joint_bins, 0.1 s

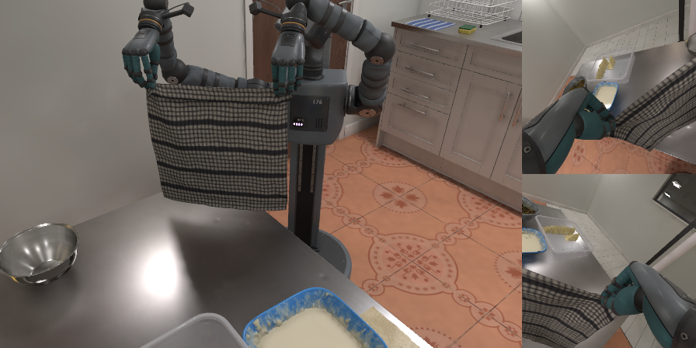R joints 143 69 -79 77 86 -105 19, 390 -402 447, 22 9 -97, 97 -17 20, 0, tips 14 39 125, 19 51 126, 4 50 126, -12 47 122, -28 50 109. L joints 142 3 -79 67 100 -101 66, 380 -76 443, 2 -6 -100, -100 6 -2, 0, tips 13 -43 124, 17 -55 127, 4 -52 126, -13 -47 122, -28 -49 109. Torso joints 560. Camera 1356 23 832, -83 -12 -55, -14 99 -1

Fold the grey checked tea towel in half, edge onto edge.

127 122 127 111 123 129 113 0 128 128 128 128 128 128 128 128 128 128 128 128 128 128 128 129 126 132 133 129 133 146 0 128 128 128 128 128 128 128 128 128 128 128 128 128 128 128 128
